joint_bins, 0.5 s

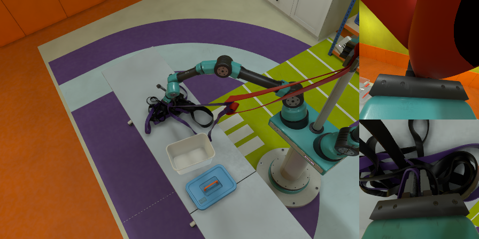R joints 46 51 55 149 -36 31, 622 -804 76, 22 -38 -90, -87 -49 -1, 10. L joints -61 13 29 94 -59 25, 395 140 1100, 93 19 30, 20 -98 0, 12. Camera 1119 397 1805, -24 -49 -84, -82 57 -10

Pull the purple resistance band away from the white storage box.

129 131 125 129 127 129 1 128 123 133 115 123 131 18
